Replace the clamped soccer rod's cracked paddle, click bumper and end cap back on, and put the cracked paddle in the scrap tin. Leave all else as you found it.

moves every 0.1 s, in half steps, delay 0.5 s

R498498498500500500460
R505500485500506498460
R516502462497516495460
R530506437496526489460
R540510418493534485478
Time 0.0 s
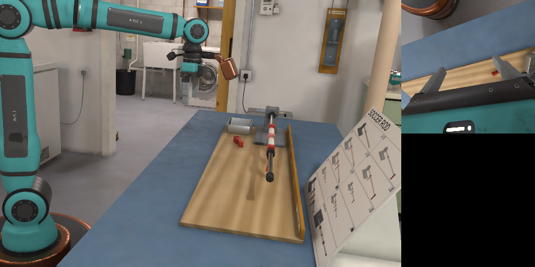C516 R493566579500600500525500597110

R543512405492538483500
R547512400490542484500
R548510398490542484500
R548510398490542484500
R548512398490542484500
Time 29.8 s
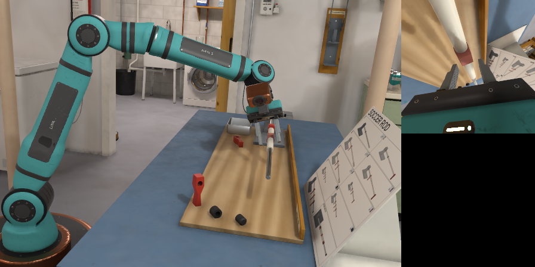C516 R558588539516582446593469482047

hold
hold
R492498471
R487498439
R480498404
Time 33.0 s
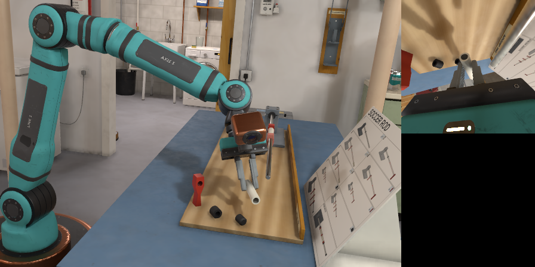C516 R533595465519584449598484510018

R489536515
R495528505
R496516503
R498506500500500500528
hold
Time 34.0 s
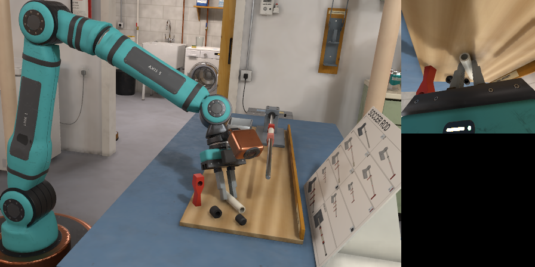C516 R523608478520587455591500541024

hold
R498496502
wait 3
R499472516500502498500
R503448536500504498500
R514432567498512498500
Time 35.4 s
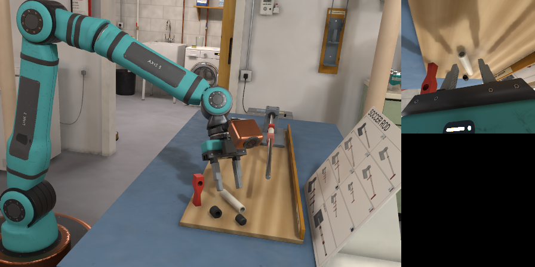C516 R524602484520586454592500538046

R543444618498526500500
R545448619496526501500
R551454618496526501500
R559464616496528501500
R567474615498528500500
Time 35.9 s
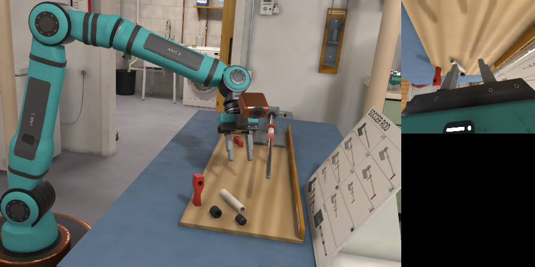C516 R533590508511585448598500521046

R574488609498528498500
R578498600498526498500
R570506579498522500500
R555510558498516500500
R533508532500510500500
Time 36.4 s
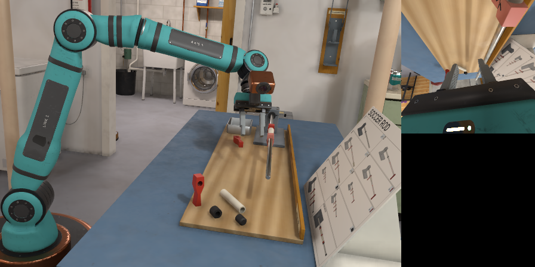C516 R543579534500583445600501501046

hold
R503498504
R500498500500500500500
hold
hold
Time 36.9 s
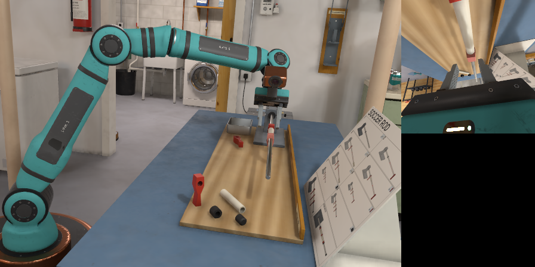C516 R559579554490582444599500483046

hold
hold
hold
R497496496
hold
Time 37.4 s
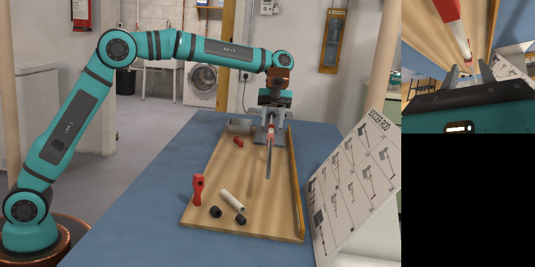C516 R561580556489582444598500481046

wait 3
R494520483
R491542467
R489556457
R487552460
R490534473
hold
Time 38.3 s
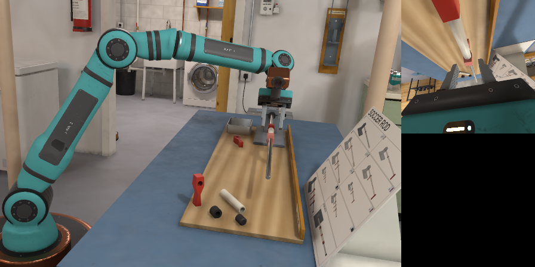C516 R561580556489582444598500481046

R497502496
R498498498500500500460
R498498498500500500460
R498496498500500500460
R498496498500500500477
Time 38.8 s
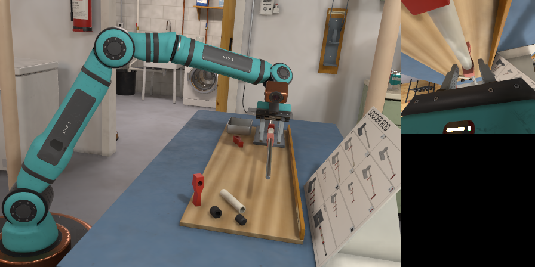C516 R559590548489582444598500481046

hold
hold
R491496469
R484496434
R476496397
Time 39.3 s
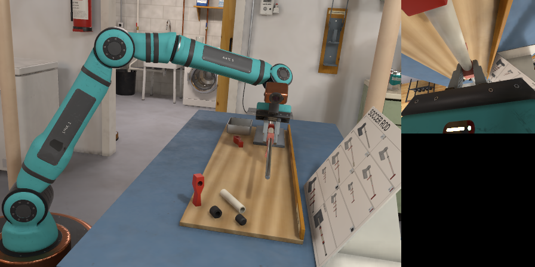C516 R559591548489582444598500481023

R474496377
R472496369
R472496365
R470496365
R470496365
R470496365
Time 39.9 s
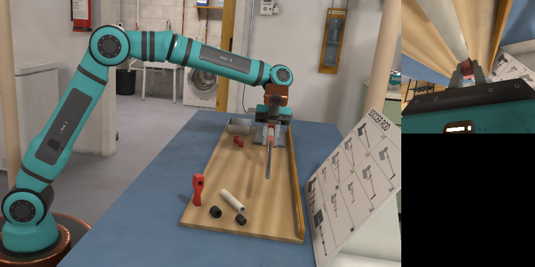C516 R557590537489582444598500481023

R469496363
R469496363
R469496363
R469496363
R470496365
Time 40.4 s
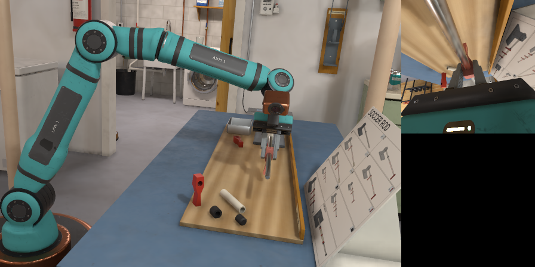C516 R552590511489582444598500481023

R472496377
R473496393
R474492424
R469486458500496500500
R454474497500490500500
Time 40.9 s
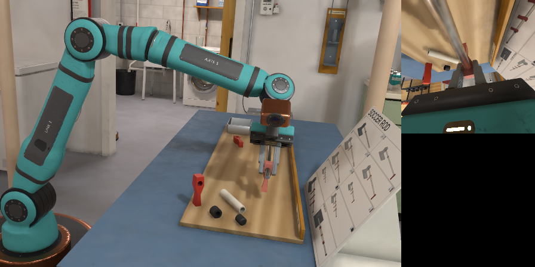C516 R546591481489582444598500481023

R441464529500486498500
R437462560500480498500
R444468585500478500500
R467484607500476500500
R489498623500476500500
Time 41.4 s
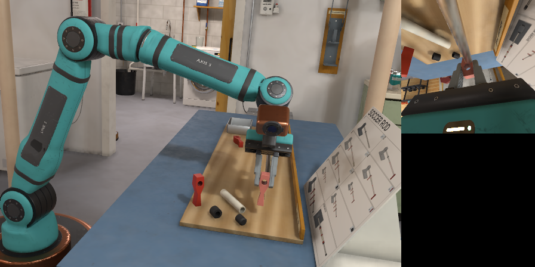C516 R540590460489582444598501482023

R507508631500474500500
R514512636500474500500
R515514638502474500500
R515514640502474500500
R515516640502474500500
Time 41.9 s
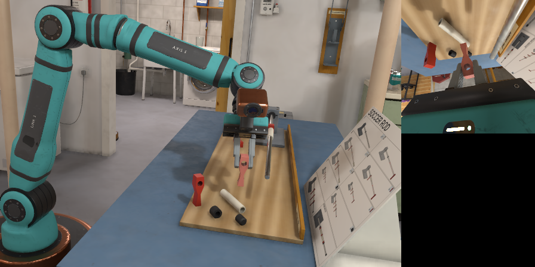C516 R529584476499582443600500498023

R515514640502474500500
R515514640502476500500
R514514636502476500500
R515514628502476500500
R511514612502478500500
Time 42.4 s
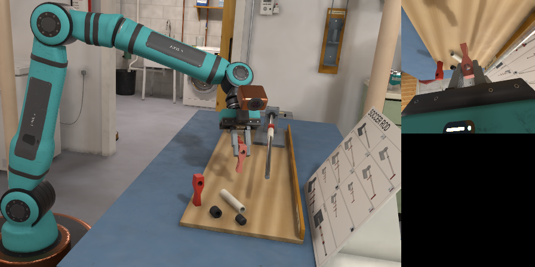C516 R532587505510582443599500517023

R509522582502484500500
R505530552
R501534524502496500500
R500528510
R498516502
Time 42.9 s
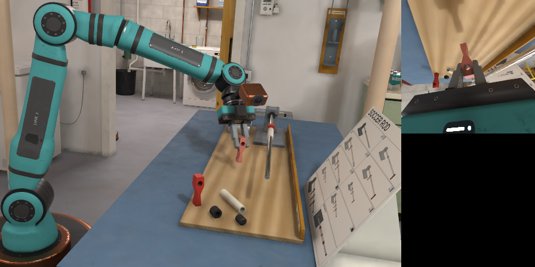C516 R535591534520582446594500535023

R498506500500500500524
hold
hold
hold
hold
